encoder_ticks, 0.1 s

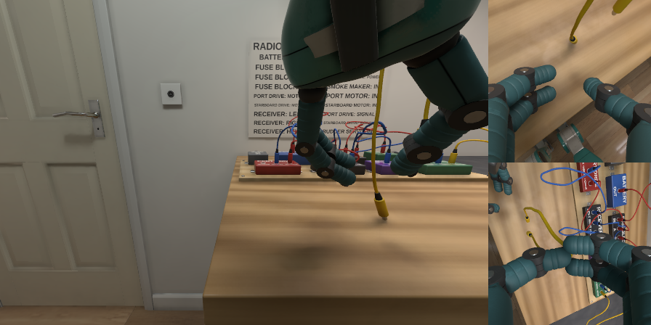R joints 150 90 -76 124 116 -91 76, 401 -190 304, 40 13 -91, 91 -11 39, 0, tips 0 -8 129, 12 3 130, -12 3 130. L joints 133 38 -86 133 -114 61 13, 340 -119 92, 33 -47 -82, -59 -78 21, 26, tips 0 22 145, 12 -21 146, -12 -21 147. Torso joints 396. Base. Head 0 13. Camera 191 0 125, 98 0 -22, 0 -100 0
3760,3071,1179,3464,3364,1013,2912,0,0,-8,129,12,3,130,-12,3,130,3565,2475,1066,3559,747,2746,2193,26,0,22,145,12,-21,146,-12,-21,147,396,0,0,2048,2048,2191

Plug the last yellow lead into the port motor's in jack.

3760,3071,1179,3464,3364,1013,2912,0,0,-3,127,12,1,129,-12,-1,129,3565,2475,1066,3560,747,2746,2193,26,0,22,145,12,-21,146,-12,-21,147,397,0,0,2048,2048,2191
